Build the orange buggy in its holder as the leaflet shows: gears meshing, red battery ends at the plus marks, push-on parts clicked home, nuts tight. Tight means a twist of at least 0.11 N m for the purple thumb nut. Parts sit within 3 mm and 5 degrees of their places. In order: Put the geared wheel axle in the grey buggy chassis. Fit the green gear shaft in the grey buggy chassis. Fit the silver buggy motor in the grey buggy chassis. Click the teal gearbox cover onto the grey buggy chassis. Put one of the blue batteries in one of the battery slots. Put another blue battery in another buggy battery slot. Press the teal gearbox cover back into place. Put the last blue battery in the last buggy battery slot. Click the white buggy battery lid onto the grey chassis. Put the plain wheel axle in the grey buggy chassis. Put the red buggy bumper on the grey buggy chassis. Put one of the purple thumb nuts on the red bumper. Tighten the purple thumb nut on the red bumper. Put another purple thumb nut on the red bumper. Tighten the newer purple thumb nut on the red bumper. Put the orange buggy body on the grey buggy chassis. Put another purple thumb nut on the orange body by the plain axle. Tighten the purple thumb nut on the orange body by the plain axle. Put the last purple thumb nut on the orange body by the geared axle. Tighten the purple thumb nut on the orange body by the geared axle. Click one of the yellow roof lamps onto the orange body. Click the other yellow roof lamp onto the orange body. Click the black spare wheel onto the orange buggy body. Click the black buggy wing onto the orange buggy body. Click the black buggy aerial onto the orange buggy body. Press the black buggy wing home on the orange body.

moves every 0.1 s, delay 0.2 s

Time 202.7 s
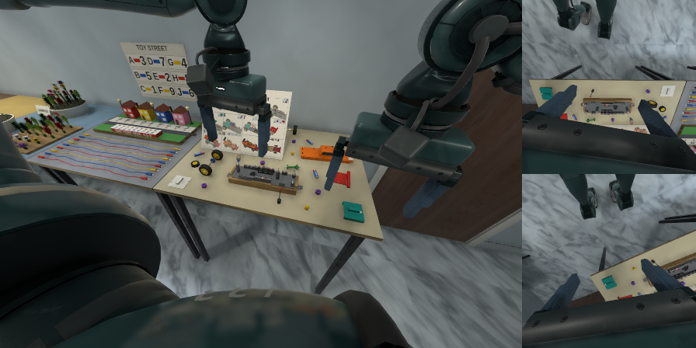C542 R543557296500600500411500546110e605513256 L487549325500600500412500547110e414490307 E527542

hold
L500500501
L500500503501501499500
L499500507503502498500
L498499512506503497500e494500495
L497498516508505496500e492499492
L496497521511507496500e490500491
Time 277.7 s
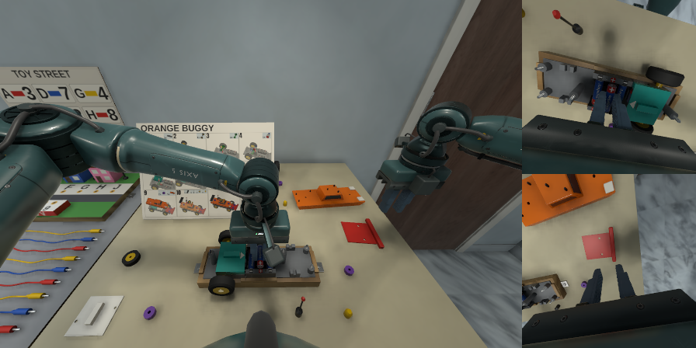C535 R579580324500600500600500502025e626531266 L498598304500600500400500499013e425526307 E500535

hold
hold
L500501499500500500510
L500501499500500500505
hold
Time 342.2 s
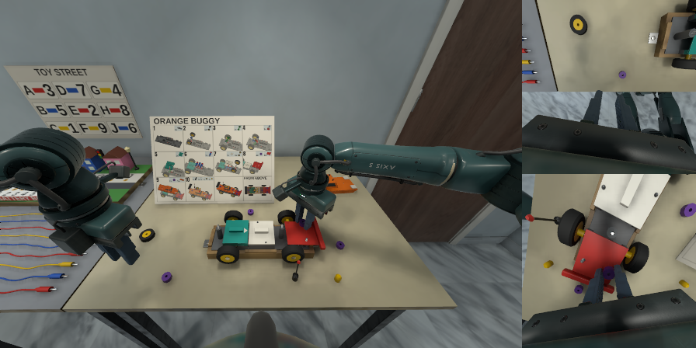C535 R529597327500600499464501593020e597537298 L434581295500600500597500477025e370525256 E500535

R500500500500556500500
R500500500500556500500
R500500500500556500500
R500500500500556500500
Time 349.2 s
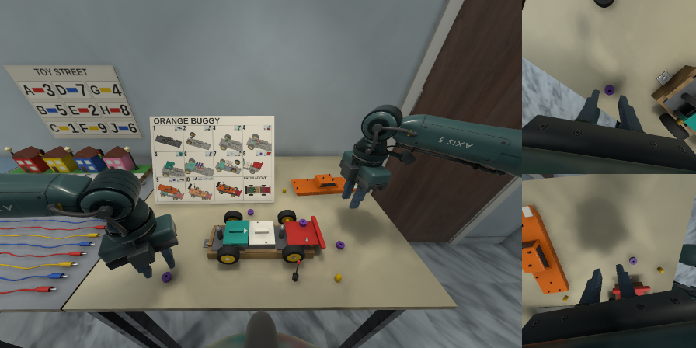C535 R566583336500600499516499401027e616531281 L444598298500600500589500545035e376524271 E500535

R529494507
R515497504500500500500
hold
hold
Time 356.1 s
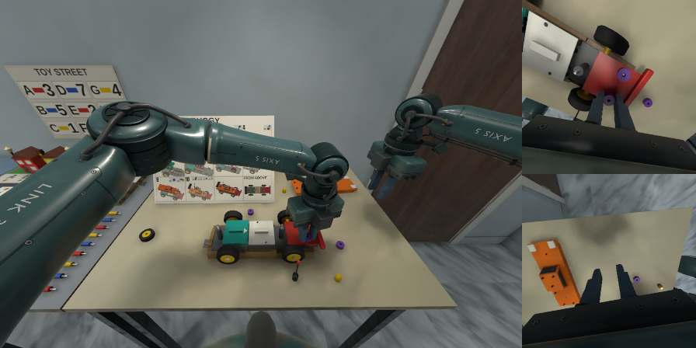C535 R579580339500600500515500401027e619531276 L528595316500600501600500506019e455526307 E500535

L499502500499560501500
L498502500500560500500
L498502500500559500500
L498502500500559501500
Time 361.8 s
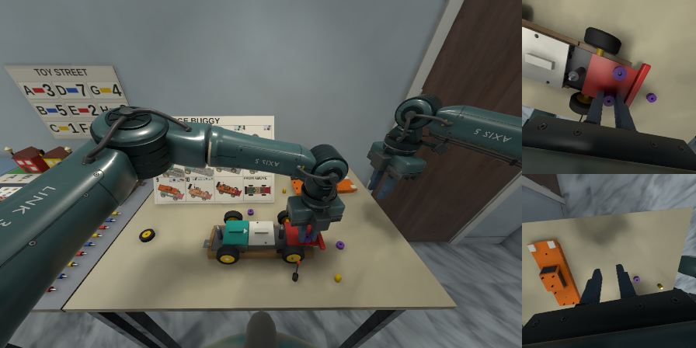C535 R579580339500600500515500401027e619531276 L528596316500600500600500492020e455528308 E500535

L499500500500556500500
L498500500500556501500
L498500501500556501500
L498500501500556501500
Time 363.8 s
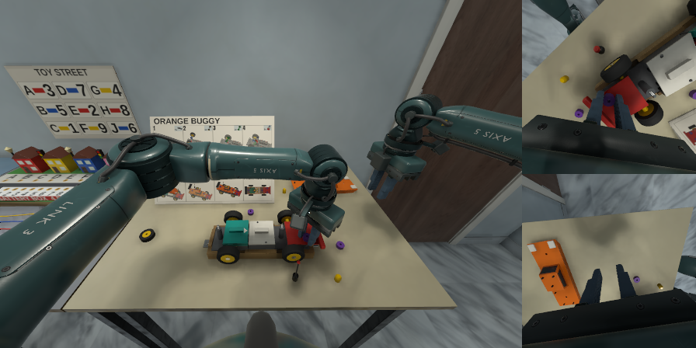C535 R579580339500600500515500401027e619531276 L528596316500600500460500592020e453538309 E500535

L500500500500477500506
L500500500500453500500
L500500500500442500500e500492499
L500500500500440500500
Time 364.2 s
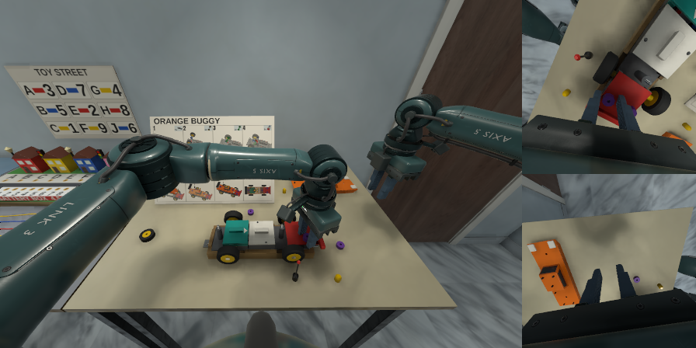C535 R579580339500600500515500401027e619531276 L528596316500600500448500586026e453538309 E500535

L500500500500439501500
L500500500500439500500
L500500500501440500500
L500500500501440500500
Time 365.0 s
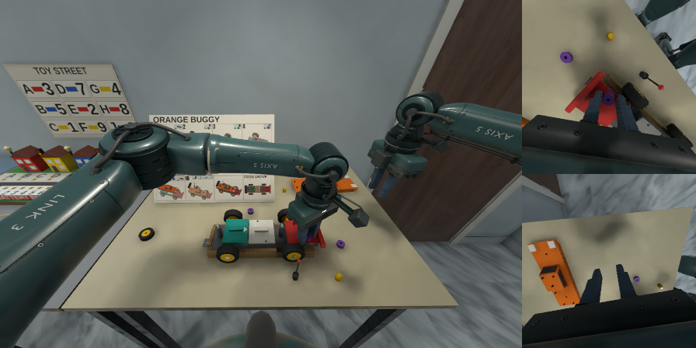C535 R579579339500600500515500401027e619530276 L528595316499600500427500431026e454532309 E500535

L500500500501439500500
L500500500501439500500
L500500500500440500500
L500500500500440500500
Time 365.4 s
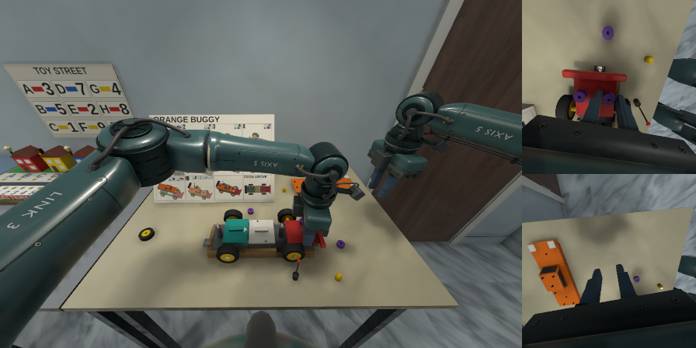C535 R579579339500600500515500401027e619530276 L528595316499600500508500400026e454530308 E500535

L500500500500440500500
L500499500501440500500
L500500500501439500500
L500500500500439500500
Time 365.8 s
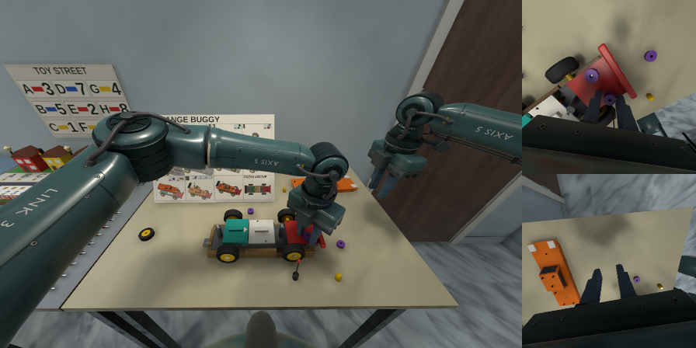C535 R579579339500600500515500401027e619530276 L528595316500600500588501453026e455527308 E500535

L500500500500440500500
L500500500500440500500
L500500500500439500500
L500500500500443500500
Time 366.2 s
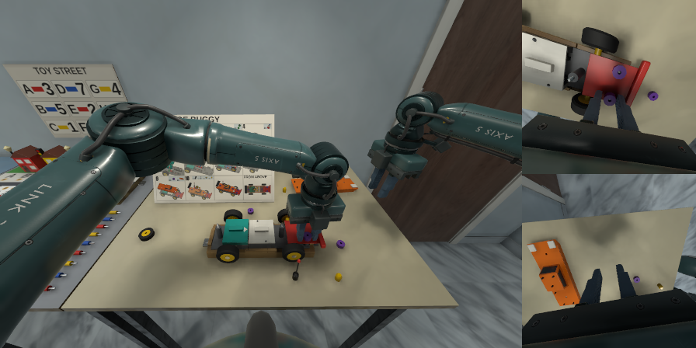C535 R579579339500600500515500401027e619530276 L528595316499600500592501539026e455524307 E500535

L500500501500465500500
L500499500500487500500
L500500500
hold
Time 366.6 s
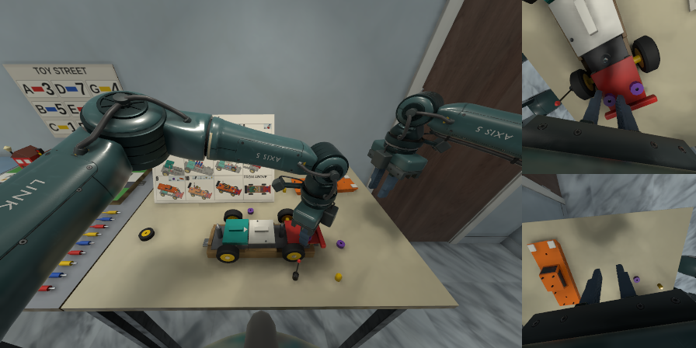C535 R579579339500600500515500401027e619530276 L528595316500600500558500581026e456522306 E500535

L500500500500504500485
L500500500500525500500
L500500500500547500500
L500500500500558500500
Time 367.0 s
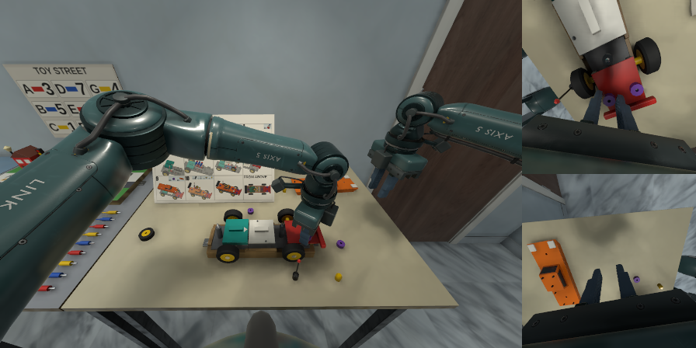C535 R579579339500600500515500401027e619530276 L528595316499600500569500572020e456522306 E500535

L500500500500560500500
L499500500500561500500
L499500500499560500500
L499500500499560500500
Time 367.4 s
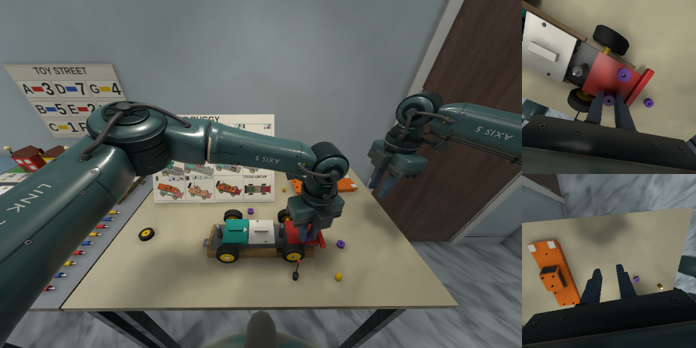C535 R579579339500600500515500401027e619530276 L528595316500600500600500493020e455526307 E500535

L499500500500560500500
L498501500500561500500
L498501501500561500500
L498501501500560501500
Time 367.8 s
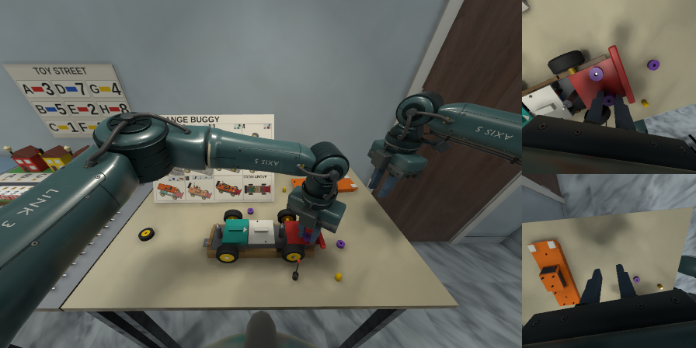C535 R579579339500600500515500401027e619530276 L528595315500600500566500425020e454530308 E500535

L498500501500560501500
L498501501500560501500
L498501501500560501500
L498501501500560501500
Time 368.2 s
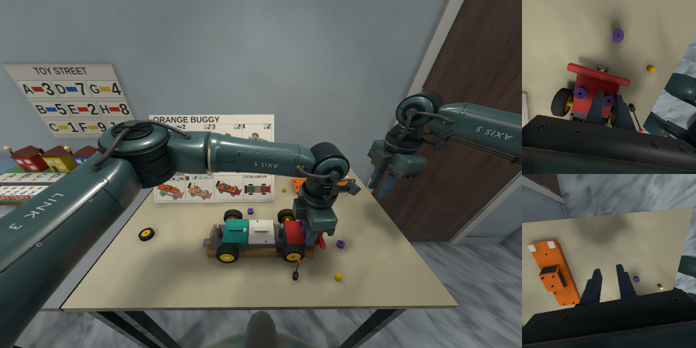C535 R579579339500600500515500401027e619530276 L528595315500600500483500402020e454533309 E500535

L498501501500560501500
L498501501500560501500
L498501501500560501500
L498501501499561501500
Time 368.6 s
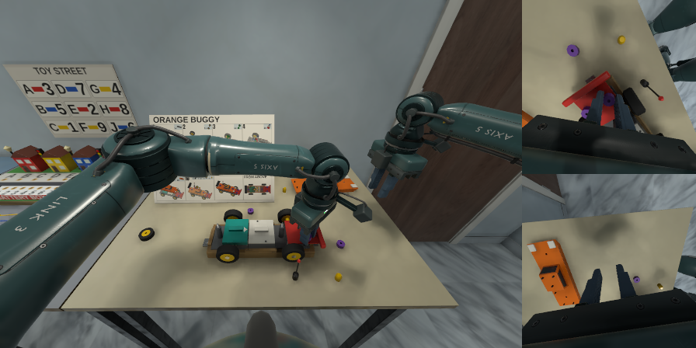C535 R579579339500600500515500401027e619530276 L528595315500600500413500451020e454535309 E500535

L498501501499561501500
L499501501500560501500
L499501501500560500500
L499501501500560500500
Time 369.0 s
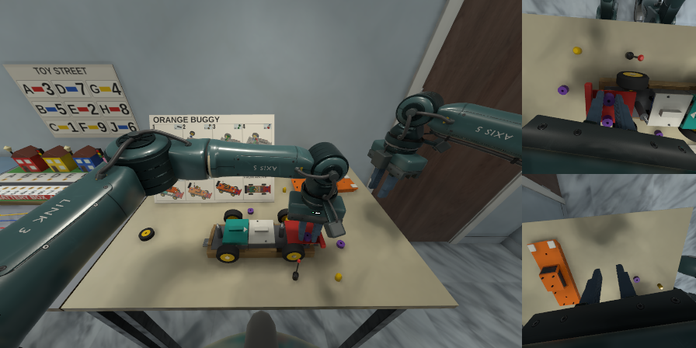C535 R579579339500600500515500401027e619530276 L528595315500600500412500548020e453537309 E500535

L499501501500556500500
L500501500500536500500
L500501500500509500510
L500501500500477500506
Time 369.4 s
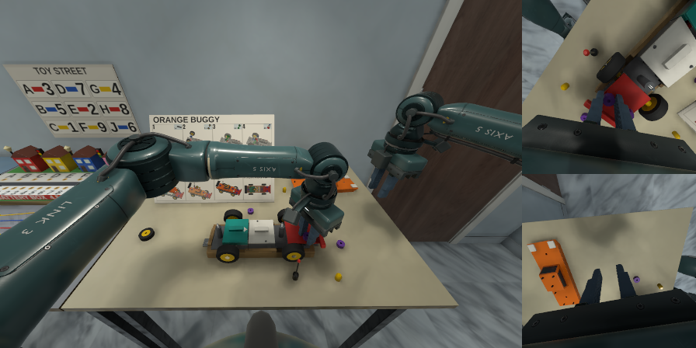C535 R579579339500600500515500401027e619530276 L528595316500600500465500594020e453538309 E500535

L500500500500453500500
L500499500500442500500e500492499
L500500500500439500500
L500500500500439500500
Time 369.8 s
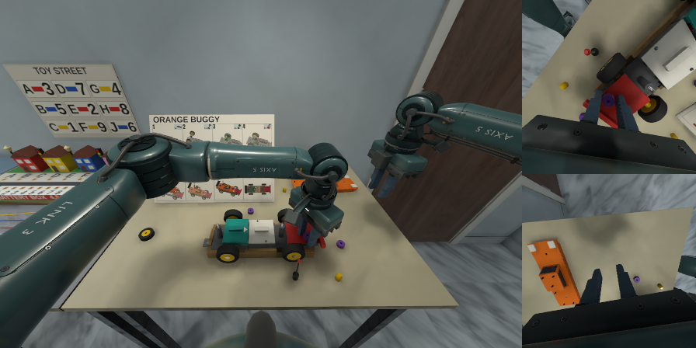C535 R579579339500600500515500401027e619531276 L528595316500600500431500572026e453536309 E500535

L500499500501440500500
L500500500501440500500
L501500500500440500500
L500500500500439500500
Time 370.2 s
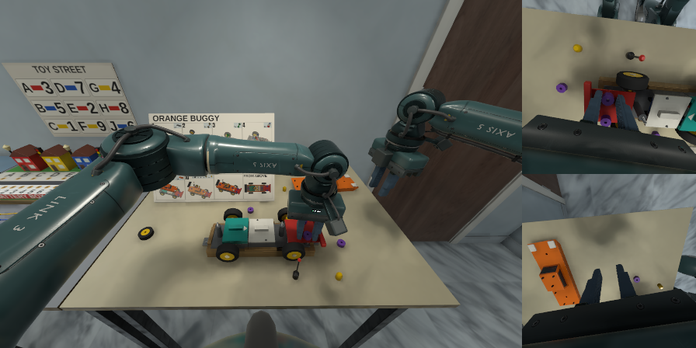C535 R579578339500600500515500401027e619530276 L528594316499600501400499491026e453533309 E500535

L500500500500439500500
L500500499500440500500
L500500500500440500500
L500500500501439500500
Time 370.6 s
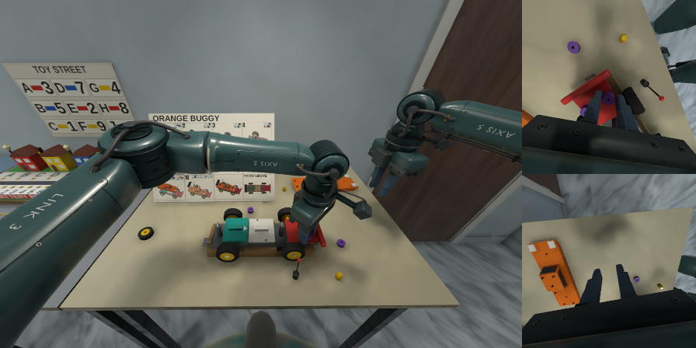C535 R579578339500600500515500401027e619530276 L528594316499600500445500417026e454531308 E500535

L500500500501439500500
L500500500500440500500
L500500500500440500500
L500500500501440500500
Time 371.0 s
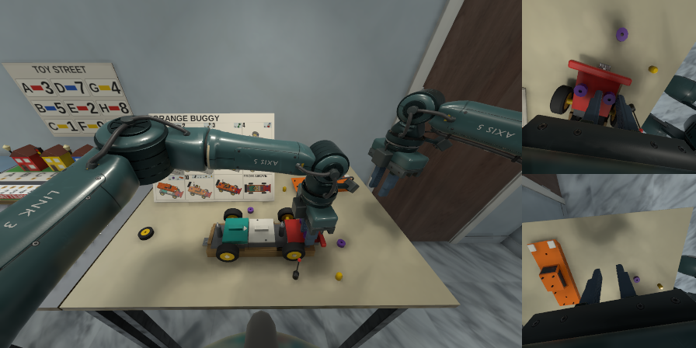C535 R579578339500600500515500401027e619530276 L528594316499600500541500409026e454529308 E500535

L500500500501440500500
L500500500500440500500
L500500500500439500500
L500500500500439500500
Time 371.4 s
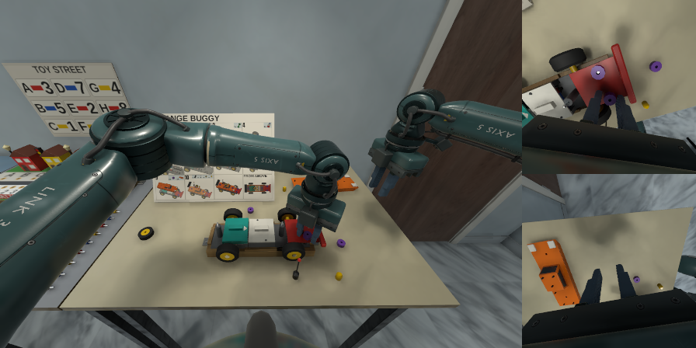C535 R579578339500600500515500401027e619530276 L528594316499600500597501474026e455526307 E500535

L500500500500439500500
L500499501501440500500
L500499500500444500500
L500500500500465500500
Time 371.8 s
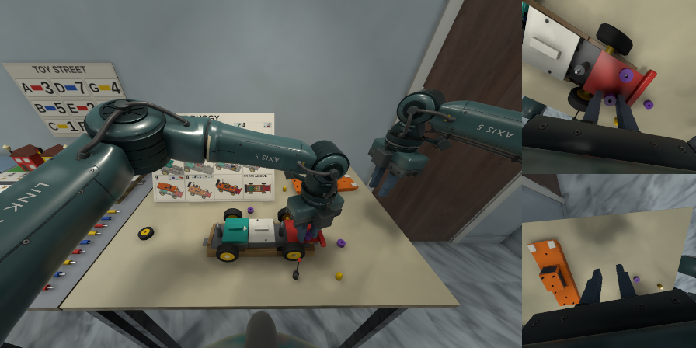C535 R579578339500600500515500401027e619530276 L528594316499600500586501551026e455523306 E500535

L500500500500487500500
hold
L500500500500500500500
hold
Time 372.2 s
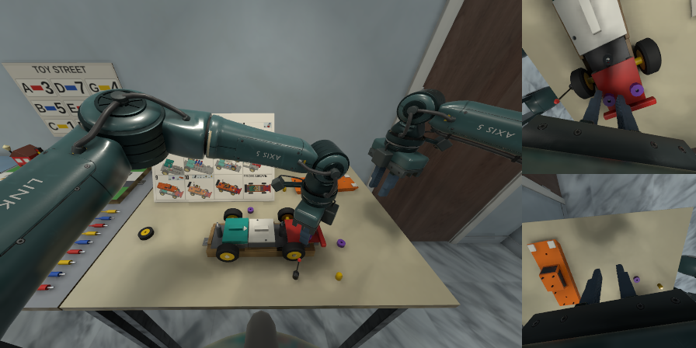C535 R579578339500600500515500401027e619530276 L528594316499600500558500582026e456521306 E500535

L500500500500504500485
L500500500500525500500
L500500500500547500500
L500501500499558500500
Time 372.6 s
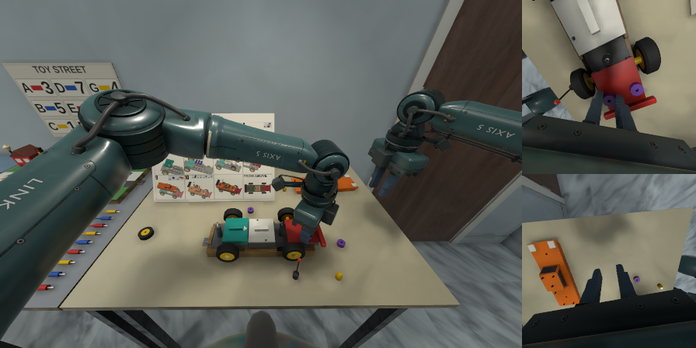C535 R579578339500600500515500401027e619530276 L528594316499600500569500572019e456522306 E500535

L500501500499560500500
L499501500500561500500
L499501500500561500500
L499501500500560500500
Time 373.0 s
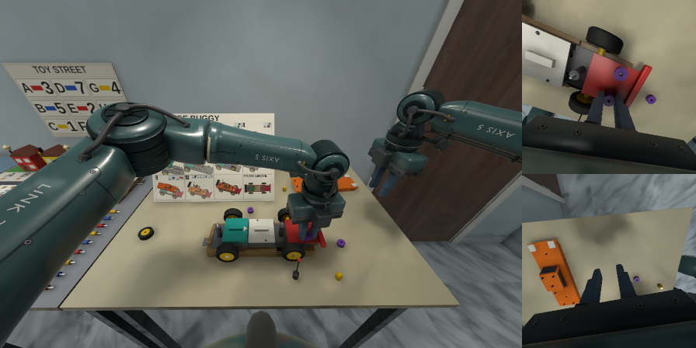C535 R579578339500600500515500401027e619530276 L528594316500600500600500493019e455526307 E500535

L499501500500560500500
L498501500500560501500
L498501500500561501500
L498501501499561501500
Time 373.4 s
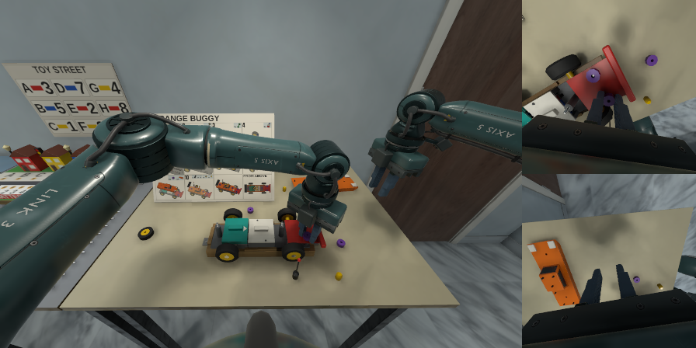C535 R579578339500600500515500401027e619530276 L528594315500600500548500412019e454530308 E500535

L498501501500560501500
L497501501500560501500
L497501501500560501500
L497501501500560501500
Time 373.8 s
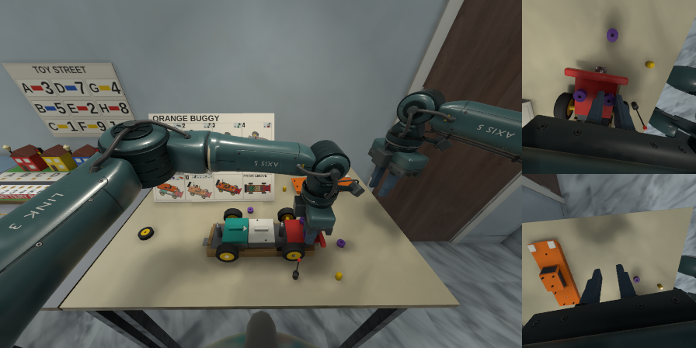C535 R579578339500600500515500401027e619530276 L528594315500600500462500408019e454532309 E500535

L497501501500560501500
L498501501500560501500
L498501501500560501500
L498501501500560501500
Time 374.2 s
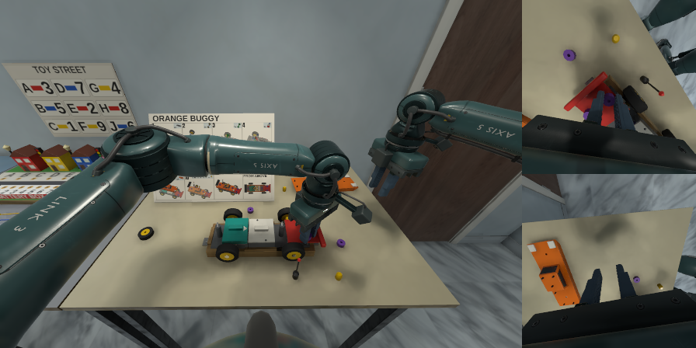C535 R579578339500600500515500401027e619530276 L528594315500600500408500461019e453535309 E500535

L498501501500561501500
L499501501500561501500
L499501501500560501500
L499501501500560501500
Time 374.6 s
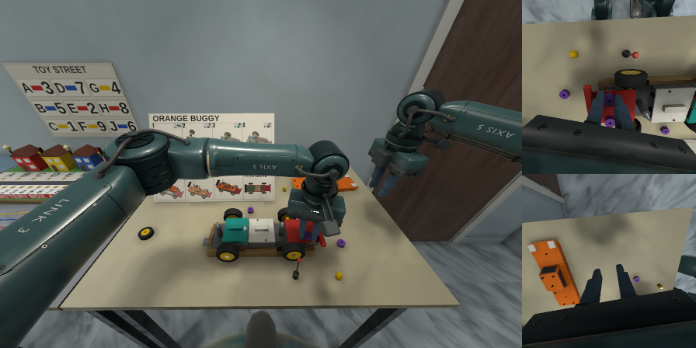C535 R579578339500600500515500401027e619530276 L528594315500600500418500557019e453536309 E500535

L499501501500556501500
L500501501500536501500
L500501500500510500510
L500501500500478500507
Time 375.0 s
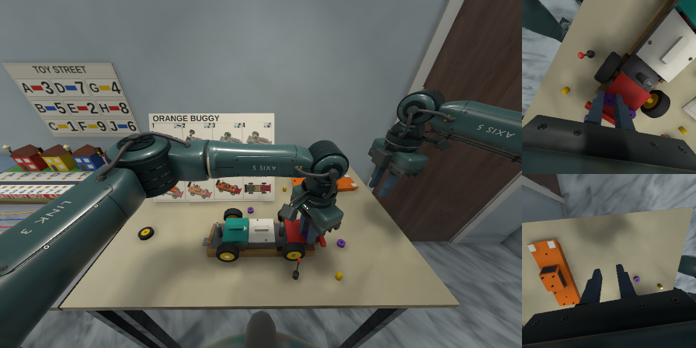C535 R579578339500600500515500401027e619530276 L528594316500600500468500595019e453537309 E500535

L500501500500452500500
L500499500500441501500e500492499
L500499500500440500500
L501500500501440500500
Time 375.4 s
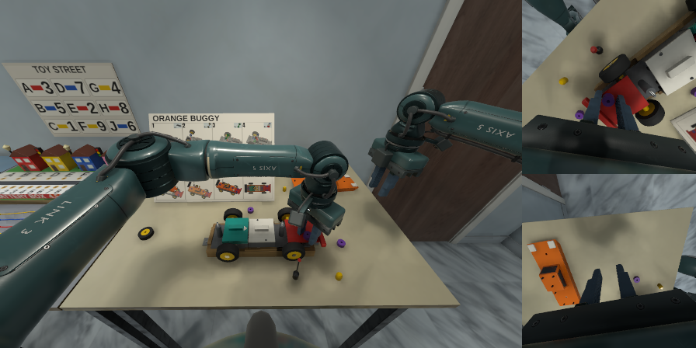C535 R579578339500600500515500401027e619530276 L528594316499600500416499554026e453536309 E500535

L500500500500439500500
L500500500500439500500
L500500500500439500500
L500500500501440500500
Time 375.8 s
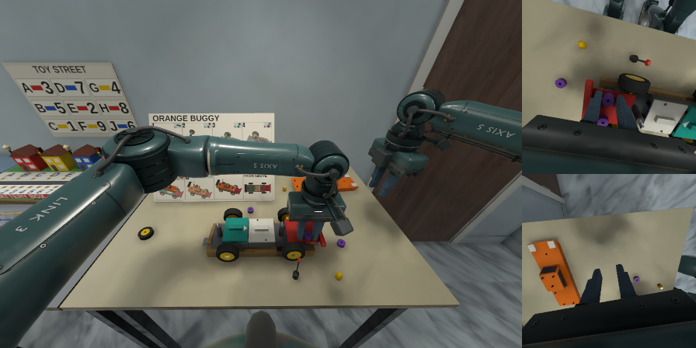C535 R579578339500600500515500401027e619530276 L528594316499600500405499469026e453534309 E500535

L500500500501440500500
L500500499500440500500
L500500500500440500500
L500500500500439500500
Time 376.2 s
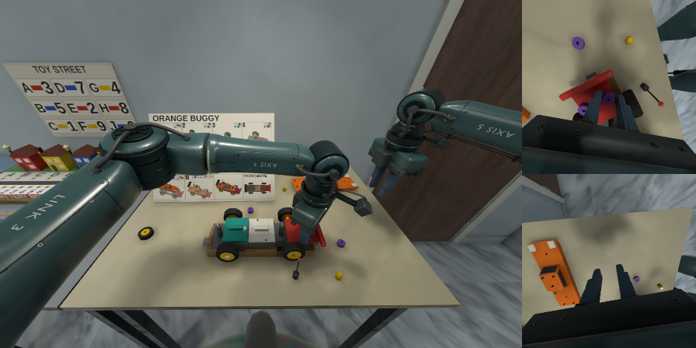C535 R579578339500600500515500401027e619530276 L528594316499600500455500411026e454533309 E500535

L500500500501439500500
L500500500501440500500
L500500500500440500500
L500500500500440500500
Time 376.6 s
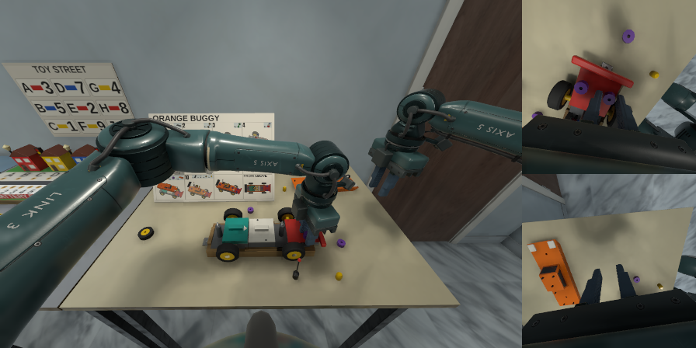C535 R579578339500600500515500401027e619530276 L528594316499600500551501414026e454530308 E500535

L501499500500440500500
L501499500501439500500e502490498
L500500500501439500500
L500500500500440500500
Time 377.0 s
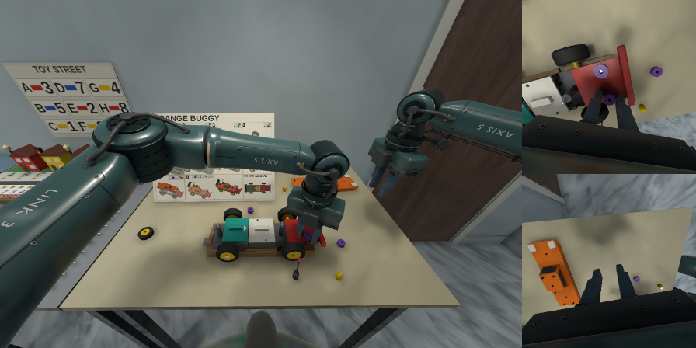C535 R579578339500600500515500401027e619530276 L528594316499600500597501475026e454528308 E500535

L499500500500440500500
L500500500500439500500
L500500500500443500500
L500500501500464500500
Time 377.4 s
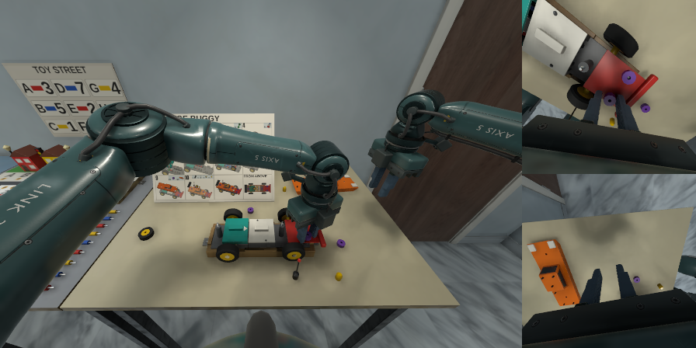C535 R579578339500600500515500401027e619530276 L528595315500600500580500560026e455524307 E500535

L500500500
hold
hold
L500500500500525500485
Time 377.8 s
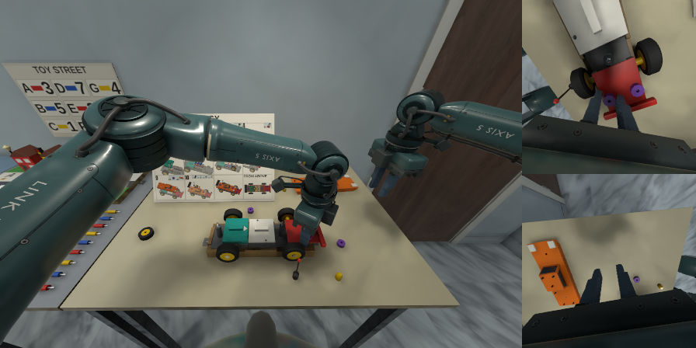C535 R579578339500600500515500401027e619530276 L528595316500600500557500582026e455523307 E500535

L500500500500549500500
L500501500500559500500
L499501500500560500500
L499501500500560500500
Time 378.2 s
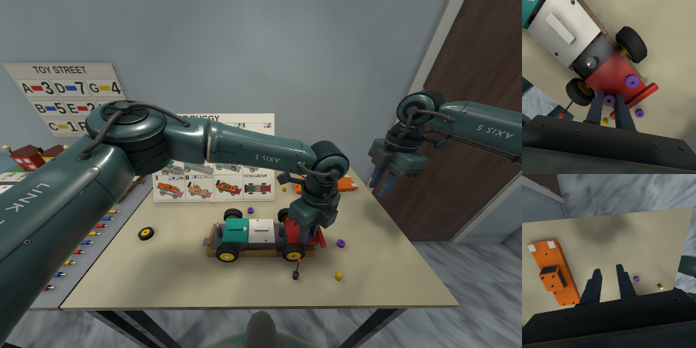C535 R579578339500600500515500401027e619530276 L528595316500600500593500538020e455526307 E500535

L499501500500560500500
L499501500499560500500
L499501500499561501500
L499501500500560501500
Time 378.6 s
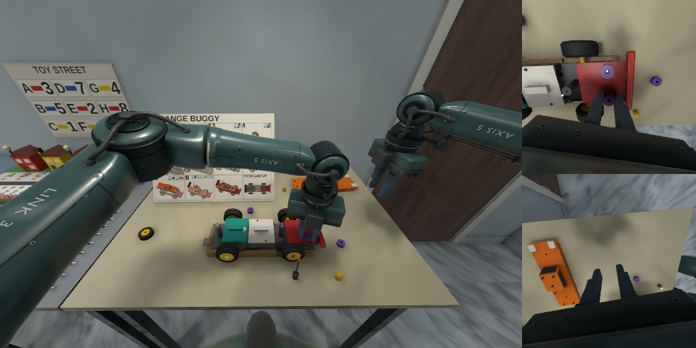C535 R579578339500600500515500401027e619530276 L528595315500600500582500443020e454529308 E500535

L498501501500560500500
L498501501500560500500
L498501501500560500500
L498501501500560501500
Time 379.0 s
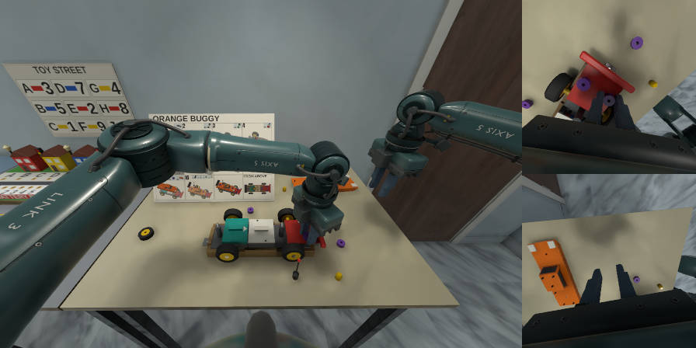C535 R579578339500600500515500401027e619530276 L528595315500600500518500402020e454532309 E500535

L498501501500557501500
L498501501500542501500
L498501501500526501500
L498501501500518501500
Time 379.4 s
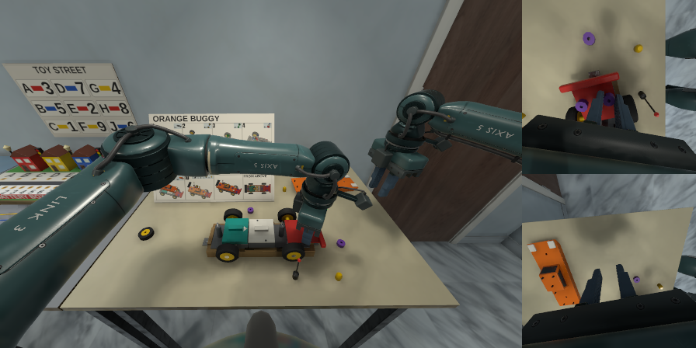C535 R579578339500600500515500401027e619530276 L528595315500600500443500418020e454534309 E500535

L498501501500516501500
L498501501500515501500
L498501501500515501500
L498501501500516501500
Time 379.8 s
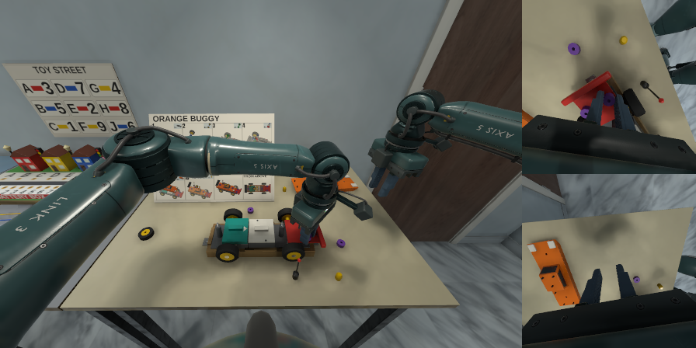C535 R579578339500600500515500401027e619530276 L528595315500600500423500437020e454535309 E500535

L498501501500516501500
L498501501500515501500
L498501501500515501500
L498501501500515501500
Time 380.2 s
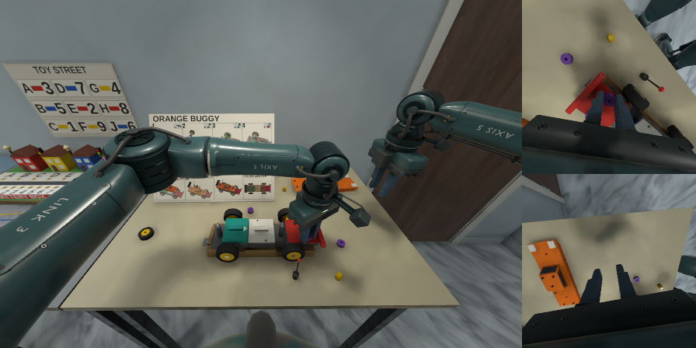C535 R579578339500600500515500401027e619530276 L528595315500600500411500454020e453535309 E500535

L498501501500516501500
L498501501500516501500
L498501501500515501500
L498501501500515501500
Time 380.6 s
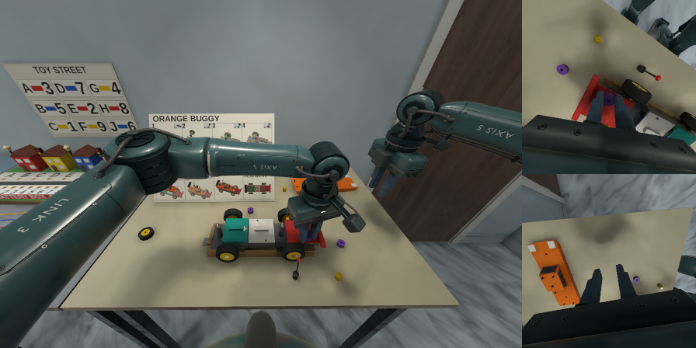C535 R579578339500600500515500401027e619530276 L528595315500600500403500477020e453536309 E500535

L499501501500516501500
L499501501500516501500
L499501501500516501500
L499501501500516501500
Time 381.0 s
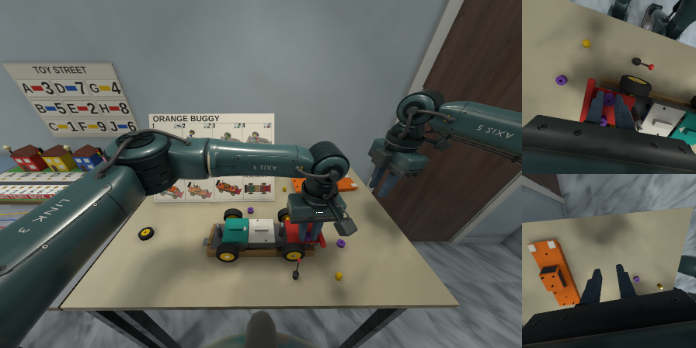C535 R579578339500600500515500401027e619530276 L528595315500600500400500500020e453536309 E500535

L499501501500516500500
L499501501500516500500
L499501501500515501500
L499501501500511501500
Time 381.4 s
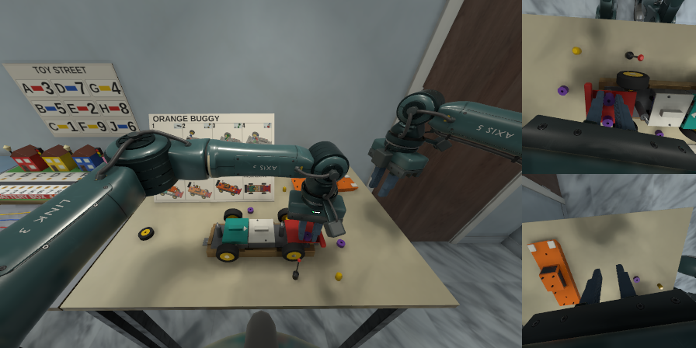C535 R579578339500600500515500401027e619530276 L528595315500600500403500523020e453536309 E500535

L499501501500508500500
L499501501500506500500
L499501501500506500500
L499501501500505500500
